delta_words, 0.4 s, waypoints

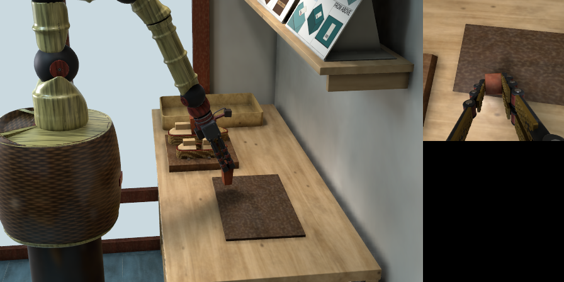R 46 878 1937, 39 91 10, 26 0 -97, 31. Camera 1006, 0 38 92, 100 0 0

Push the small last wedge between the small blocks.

R left 53 up 54 away 140 cw 4 close 11
